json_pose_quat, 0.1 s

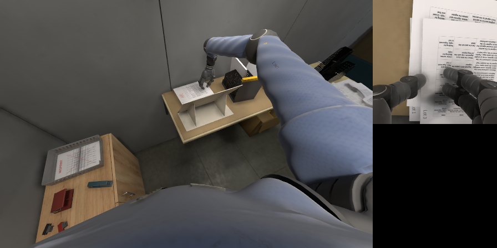R 1026 -261 978, -2 7 -100, -34 94 7, 27, tips 0 -26 177, 15 23 178, -15 23 178. Base. Head -5 56. Camera 130 -13 1731, 55 -5 -83, -9 -100 0
{"arm": {"position": [1.026, -0.261, 0.978], "rotation": [0.002, 0.172, -0.985, -0.035], "gripper": 0.027, "thumb": [0.000, -0.026, 0.177], "index": [0.015, 0.023, 0.178], "middle": [-0.015, 0.023, 0.178]}, "base": [0.000, 0.000, 0.000], "head": [-0.088, 0.979]}

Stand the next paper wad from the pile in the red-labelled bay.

{"arm": {"position": [1.017, -0.234, 0.976], "rotation": [0.004, 0.173, -0.984, -0.038], "gripper": 0.026, "thumb": [0.000, -0.025, 0.176]}, "base": [0.000, 0.000, 0.001]}
